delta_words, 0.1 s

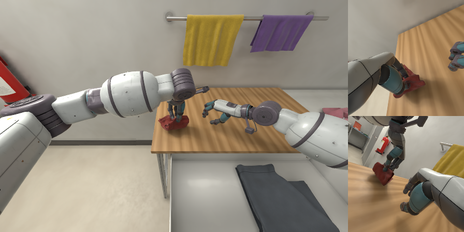R 188 452 485, -35 88 32, -66 -47 59, 30, tips 21 33 153, 30 83 155, 6 84 154. L 16 441 471, 6 99 -13, 38 -14 -91, 1, tips 23 -48 152, 30 -71 155, 5 -69 153. Base. Head 0 42. Camera 672, 0 67 74, 100 0 0

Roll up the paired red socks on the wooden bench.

R right 0 open 1t500500499i500501500 L left 9 up 4 away 10 tipnear 7 ccw 4 tipright 3 close 1t503471487i499521491m501508496
